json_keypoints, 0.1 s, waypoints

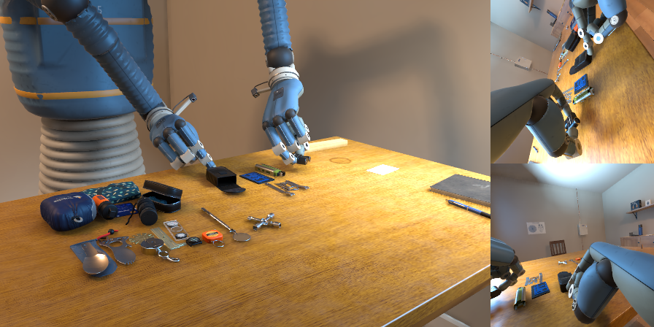R 656 90 26, 71 29 -64, 64 -65 41, 0, tips 37 70 129, 32 77 199, 10 70 120, -18 65 107. L 768 313 31, 43 24 -87, -50 87 0, 18, tips 29 -44 176, 31 -106 178, 11 -69 105, -19 -66 93. Camera 1683 -557 404, -76 57 -29, 60 80 1
{"right": {"points": [571.2, 55.2, 102.8, 649.8, 96.5, 21.5, 662.6, 83.5, 29.8], "thumb": [36.7, 70.3, 128.7], "index": [31.6, 77.2, 198.5], "middle": [10.4, 69.7, 120.0], "ring": [-18.3, 64.6, 106.5]}, "left": {"points": [716.7, 283.8, 135.4, 758.2, 329.7, 30.8, 777.3, 296.5, 30.9], "thumb": [29.4, -43.7, 176.1], "index": [31.0, -106.2, 178.0], "middle": [11.0, -69.5, 104.7], "ring": [-18.6, -66.3, 92.9]}}

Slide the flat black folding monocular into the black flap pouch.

{"right": {"points": [570.7, 55.7, 102.4, 649.2, 97.0, 21.1, 662.1, 84.2, 29.4], "thumb": [37.3, 69.7, 129.4], "index": [31.4, 77.5, 198.9], "middle": [10.4, 69.7, 119.8], "ring": [-18.5, 65.0, 106.2]}, "left": {"points": [735.6, 222.5, 168.7, 782.8, 248.6, 60.8, 789.4, 225.6, 60.8], "thumb": [30.4, -52.4, 173.2], "index": [32.0, -98.1, 175.2], "middle": [11.0, -71.0, 102.2], "ring": [-18.6, -68.3, 90.4]}}
